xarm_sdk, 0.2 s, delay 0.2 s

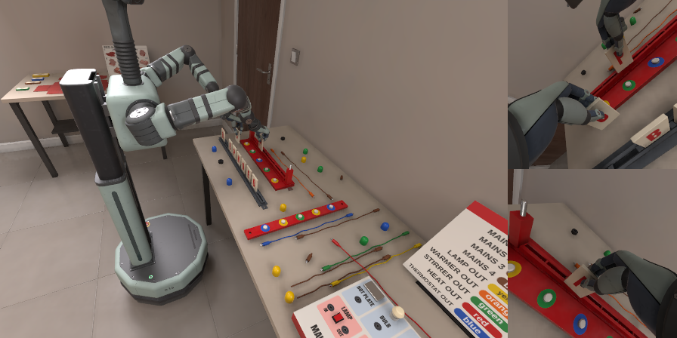R 605 6 101, 6 17 -98, 100 0 6, 1, tips 13 34 105, 19 48 105, 6 47 105, -8 36 47. L 515 124 95, 5 -18 -98, -100 0 -5, 1, tips 13 -33 105, 21 -47 105, 5 -47 106, -9 -36 47. Base. Camera 93 -955 714, 36 72 -60, 91 -40 7
right.set_servo_cartesian([605.4, 5.9, 101.5, 176.3, -10.0, 90.6])
right.set_gripper_position(10)
right.move_thumb(13.0, 33.9, 105.0)
right.move_index(19.3, 48.2, 105.3)
right.move_middle(5.7, 46.7, 105.3)
right.move_ring(-8.4, 35.9, 46.5)
left.set_servo_cartesian([515.5, 124.1, 95.3, -176.9, -10.1, -90.7])
left.set_gripper_position(9)
left.move_thumb(12.9, -33.3, 105.5)
left.move_index(20.7, -47.1, 105.5)
left.move_middle(5.2, -46.5, 105.8)
left.move_ring(-8.7, -35.8, 47.4)
base.move(0.0, 0.0, 0.0)

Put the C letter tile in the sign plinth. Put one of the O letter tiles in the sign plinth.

right.set_servo_cartesian([616.6, 4.2, 101.7, 177.4, -9.7, 94.4])
right.set_gripper_position(0)
right.move_thumb(13.8, 49.2, 98.9)
right.move_index(18.1, 40.8, 102.7)
right.move_middle(4.8, 38.1, 100.7)
right.move_ring(-8.4, 35.9, 46.4)
left.set_servo_cartesian([515.4, 124.0, 95.4, -176.9, -10.1, -90.7])
left.set_gripper_position(0)
left.move_thumb(14.8, -51.8, 98.2)
left.move_index(18.2, -39.8, 102.7)
left.move_middle(4.6, -37.5, 101.4)
left.move_ring(-8.7, -35.8, 47.3)
base.move(-0.1, -0.1, 0.0)
